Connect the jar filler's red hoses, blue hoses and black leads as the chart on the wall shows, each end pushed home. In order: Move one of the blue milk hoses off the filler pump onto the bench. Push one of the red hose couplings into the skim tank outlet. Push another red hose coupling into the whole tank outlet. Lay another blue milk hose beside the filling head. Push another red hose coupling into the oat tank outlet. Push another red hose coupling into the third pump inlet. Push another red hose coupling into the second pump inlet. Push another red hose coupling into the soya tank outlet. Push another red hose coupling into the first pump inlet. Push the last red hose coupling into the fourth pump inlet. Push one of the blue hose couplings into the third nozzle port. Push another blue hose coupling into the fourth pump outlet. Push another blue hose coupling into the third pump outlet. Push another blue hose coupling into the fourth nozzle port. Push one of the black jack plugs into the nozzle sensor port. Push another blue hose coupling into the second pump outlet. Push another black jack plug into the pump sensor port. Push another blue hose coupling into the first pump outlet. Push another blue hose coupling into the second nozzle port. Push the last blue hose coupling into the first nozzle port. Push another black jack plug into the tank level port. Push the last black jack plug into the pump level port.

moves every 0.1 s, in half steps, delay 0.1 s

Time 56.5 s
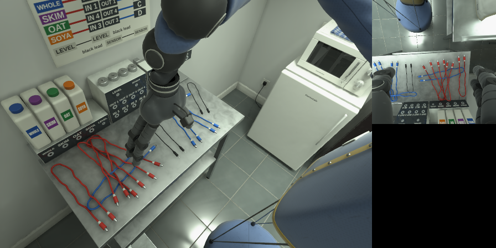C549 R496614336501600500422500437152t500408677i515590678m485590678e568513416

R501498498
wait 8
R500500500t500501500i500499500m500499500
R496512514500496500500t500509500i500491500m500491500e509488503
R492524530500492500500t500512500i500488500m500488500e519474501
R488532543500488500500t500511500i500489500m500489500e523466499
R484538551501486502500t500509499i500490499m500490499e519478507
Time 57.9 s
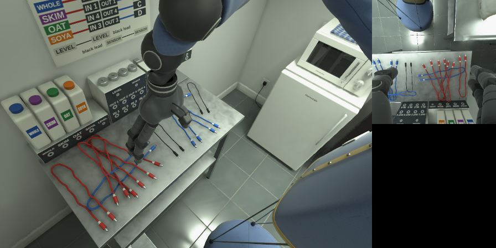C549 R494617339501600500424501435143t500416677i515582679m485582679e570510415

R483538555501486502500t500507500i500489500m500489500e512502519
R483540555500486500500t500506500i500489500m500489500e506520525
R483540553500486500500t500506500i500489500m500489500e501524525
R482540551501486502500t500507500i500489500m500489500e501522525
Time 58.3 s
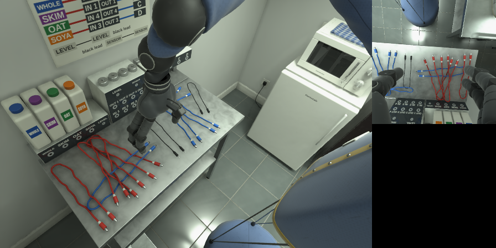C549 R491626351501600500432501427120t500426677i515569678m485569678e572509418

R484540551501486502500t500507500i500489500m500489500e501522523
R484540551501486502500t500508500i500489500m500489500e500524521
R483540553501484502500t500508500i500488500m500488500
R483540553501486502500t500509500i500488497m500488497
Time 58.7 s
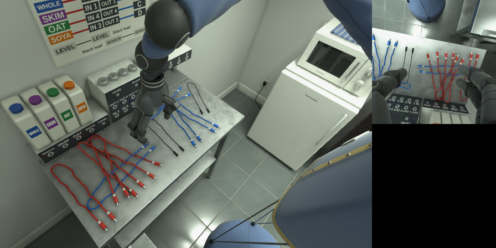C549 R487636364501600500441500420099t500434677i515556678m485556678e573514422

R482540551501486502500t500509499i500488491m500488491
R482540551501486502500t500509499i500488485m500488485e494540523
R484540551502486499500t500509500i500489485m500489485
R482540551502486499500t500512493i500490490m500490490
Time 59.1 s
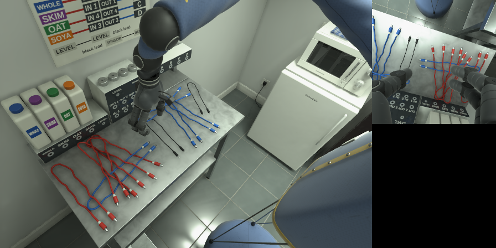C549 R483645376500600499450500413072t500445676i515540670m485540670e572520427

R483540553501486502500t500512489i500490496m500490496
R482540551501486502500t500512485i500490499m500490499
R484540551502486501500t500512488i500494500m500494500
R482540549501486502500t500509493i500495500m500495500
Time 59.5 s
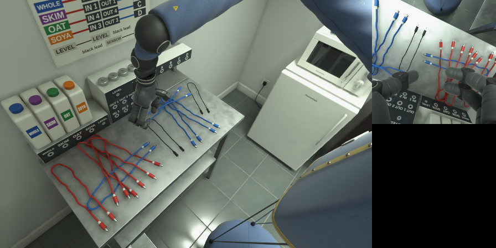C549 R479655388501600499460500408045t500460666i515527660m485527660e572526430

R483542549501486502500t500507497e492528509
R485542548502486501500t500505499e490524503
R482540545501488502500t500505500e490526503
R484542544501488502500t500503500
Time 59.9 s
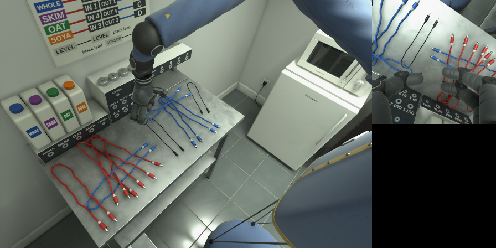C549 R475665400501600500471500404030t500470659i515523660m485523660e570531432

R484542544501488502500t500504499i500498499m500498499
R486544542502488501500t500503500i500499500m500499500
R487544539502488501500t500502499i500498499m500498499
R486546536501488502500t500503499i500497499m500497499
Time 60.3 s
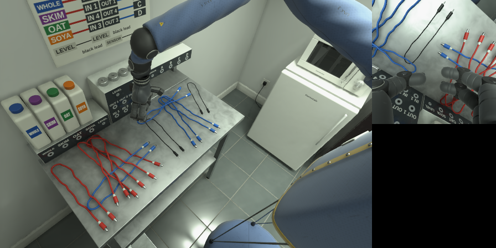C549 R471675410500600500480500402025t500475658i515522660m485522660e568538432

R485544534501488502500t500501500i500501500m500501500
R486546531502490499500e486550502
R488546529502490501500t500500501e488560508
R489550526501490502500e488564508
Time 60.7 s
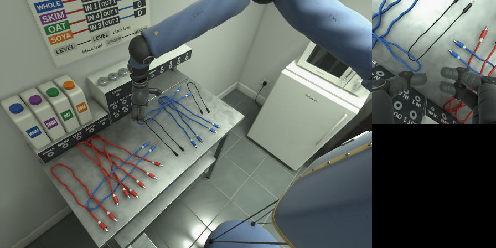C549 R468686418500600500489500401022t500476658i515521660m485521660e565546433

R489550524501492502500e489562505
R489550520501492502500e488560502
R489550520502492501500e490566503
R489548520502492501500e489564499
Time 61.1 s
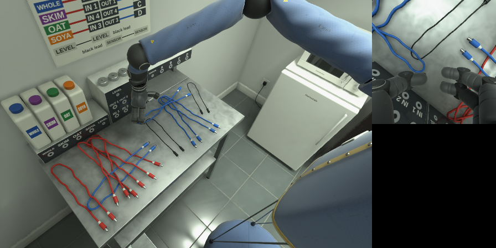C549 R466697424500600499496499400023t500476659i515522660m485522660e564558435

R491546517500492500500e488554493
R492538515500494500500e490550495
R496522507e496538499
R501506502502498501500
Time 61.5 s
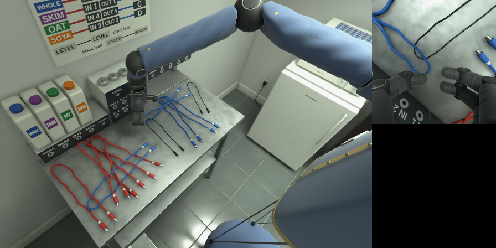C549 R463708429500600499501499400023t500477659i515522660m485522660e562570435

hold
hold
hold
hold
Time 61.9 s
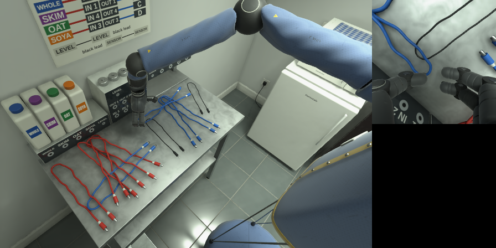C549 R463709429500600500502500400023t500477659i515522660m485522660e562571435

R499496496
R501496496
hold
hold
hold
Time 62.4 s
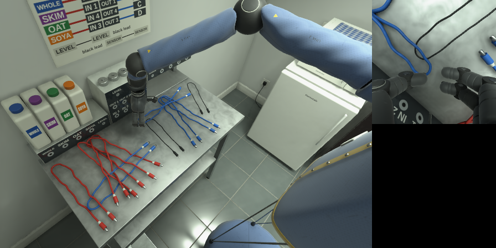C549 R463709429500600500502500400023t500477659i515522660m485522660e562571435

R501512502500508500500
R500526506500516500500
R499530504500512500500
R499528502500506500500
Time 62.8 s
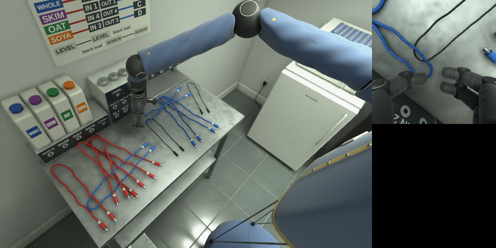C549 R463713430500600500495500400023t500477659i515522660m485522660e562574435

R500526500
R501524498
R501512498
hold
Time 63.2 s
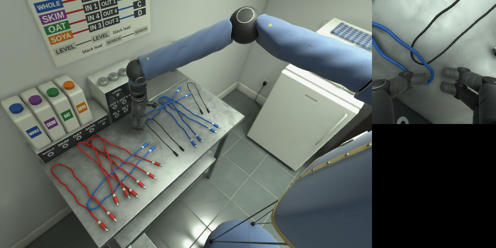C549 R463719431500600500494500400023t500477659i515522660m485522660e561579434

hold
Rt500505500i500496500m500496500
Ri500495500m500495500
Rt500505500
Rt500503500i500495500m500495500
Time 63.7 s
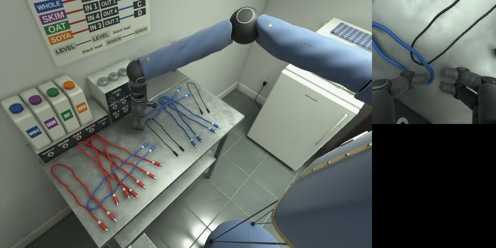C549 R463718431500600500494500400017t500480659i515520660m485520660e561580434

Rt500503500i500495500m500495500
Rt500503500i500495500m500495500
Rt500503500i500495500m500495500
Rt500504500i500495500m500495500
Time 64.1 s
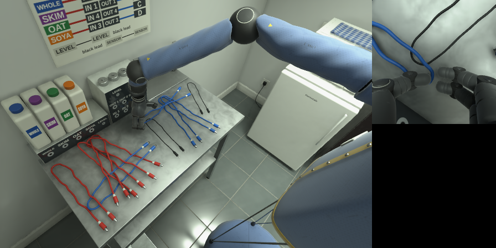C549 R463719431500600500494500400008t500484659i515514660m485514660e561580434

Rt500504500i500495500m500495500
Rt500504500i500495500m500495500
Rt500504500
Rt500500499i500499500m500499500
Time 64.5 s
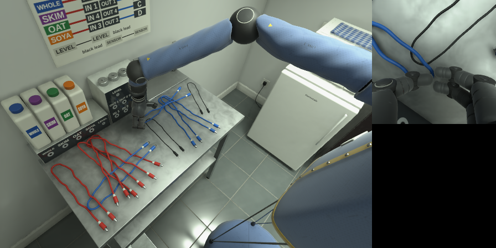C549 R463719431500600500494500400000t500488659i515509660m485509660e561580434

Rt500502498i500498499m500498499
Rt500505497i500495498m500495498
Rt500509495i500493496m500493496
hold
Rt500503499i500498499m500498499
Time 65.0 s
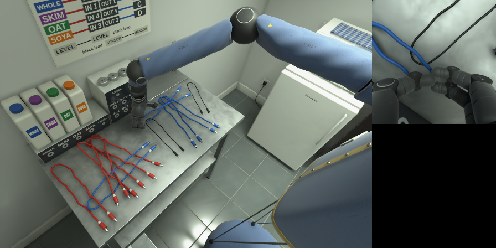C549 R463719431500600500494500400000t500492657i515504659m485504659e561580434

Rt500499501i500501501m500501501
hold
Rt500499501
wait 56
R499486498
R499476498t500496500i500504500m500504500
R501482498t500490501i500511501m500511501
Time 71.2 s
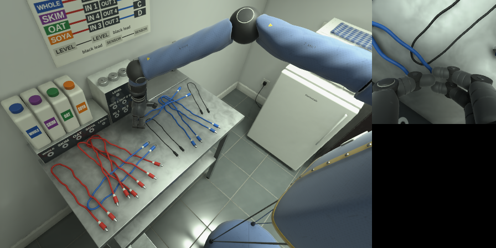C549 R463718431500600500494500400000t500491658i515505660m485505660e561579434

Rt500486502i500511500m500511500
R501498498t500489501i500513501m500513501
Ri500509500m500509500
hold
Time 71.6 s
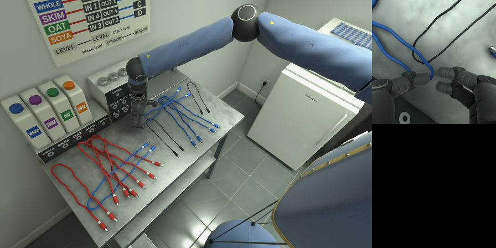C549 R463716431500600500494500400015t500479659i515516660m485516660e562578435

hold
hold
hold
hold
R501508502
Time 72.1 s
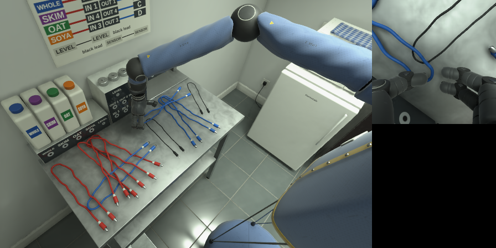C549 R463716431500600500494500400023t500477659i515522660m485522660e562578435

R500518506
R499520504
R498516501
R499510498
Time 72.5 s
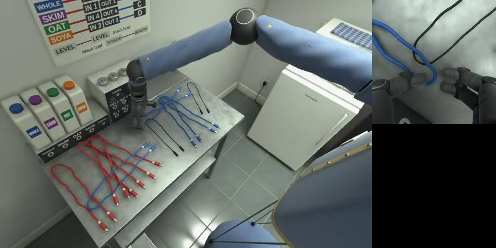C549 R463719432500600500494500400023t500477659i515522660m485522660e561580434

R501502498
hold
hold
R501500498
R501502498t500507500i500496500m500496500
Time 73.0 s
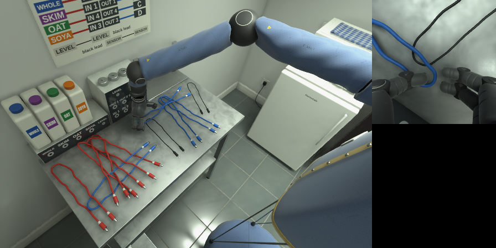C549 R463720432500600500494500400023t500477659i515522660m485522660e561581434

Ri500495500m500495500
Ri500495500m500495500
Rt500504499i500495500m500495500
Rt500504499i500495500m500495500
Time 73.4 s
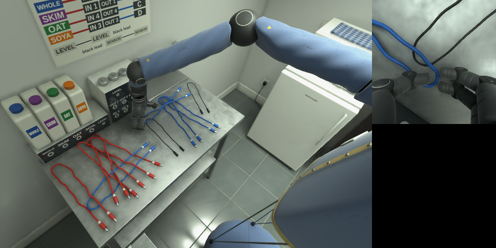C549 R463721432500600500494500400013t500482659i515518660m485518660e561582434

Ri500495500m500495500
Rt500504500i500494500m500495500
Rt500499500i500494500m500494500
Ri500494499m500494499
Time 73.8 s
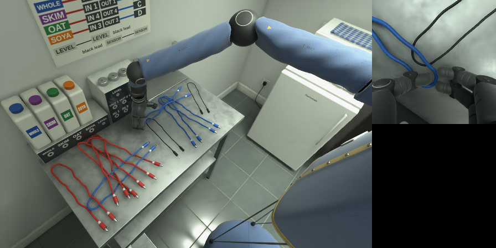C549 R463721432500600500494500400007t500484659i515513661m485513661e561582434

Ri500494499m500494499
Rt500500499i500494499m500493499
Ri500494499
Ri500494499m500494499
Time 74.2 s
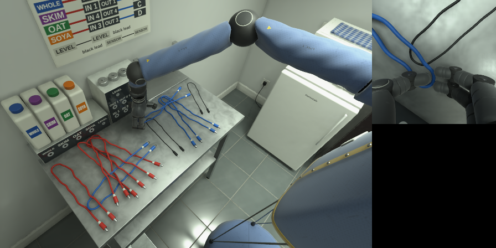C549 R463721432500600500494500400004t500482659i515508661m485508661e561582434

Rt500504499i500498499m500499499
Rt500508497i500496497m500497497
Rt500511495i500493496m500495496
Rt500510495m500494497
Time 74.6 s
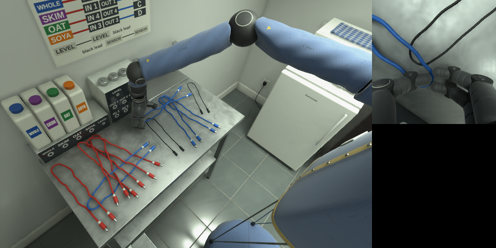C549 R463721432500600500494500400000t500485658i515506660m485504659e561582434

Rt500509495i500492496m500494497
Rt500509495
Ri500492496
hold
Rm500493497
hold
Rt500510495
Rm500493496
hold
Ri500491495
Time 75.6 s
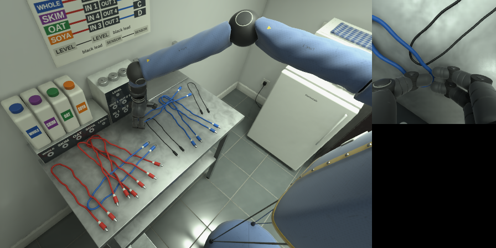C549 R463721432500600500494500400000t500486659i515506660m485504660e561582434

R501494498
R501472496
R502444491t500510494
R505422490
R507412489
